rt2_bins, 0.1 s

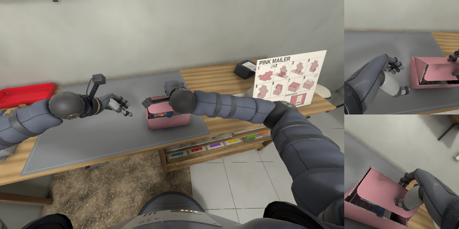R 541 -11 174, 35 4 -93, 93 11 36, 35, tips 15 22 123, 24 72 125, 6 72 125, -10 40 65, -21 39 59. L 485 168 169, 10 -62 -78, -92 -37 17, 51, tips 15 -14 124, 21 -80 125, 4 -80 125, -12 -80 121, -28 -82 109. Base. Head -3 52. Camera 125 -3 578, 62 -3 -78, -5 -100 0

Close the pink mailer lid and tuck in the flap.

0 126 128 125 130 116 128 212 128 128 128 128 128 128 128 127 128 128 128 128 128 128 128 128 128 128 128 128 128 119 128 128 128 128 128 128 128 128 128 128 128 128 128 128 128 128 128 128 128 128
